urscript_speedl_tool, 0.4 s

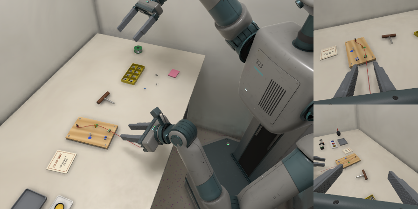R -127 486 844, -65 51 -56, -59 13 80, 128. L -112 685 463, -73 55 40, 47 -1 88, 44. Camera 768, 0 75 66, 100 0 0

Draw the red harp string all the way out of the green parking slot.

speedl(in_tool([0.000, 0.000, 0.000, 0.00, 0.00, 0.00]), a=5) # right
rq_move(0) # right
speedl(in_tool([-0.008, 0.002, 0.012, 0.00, 0.00, 0.00]), a=5) # left
rq_move(168) # left
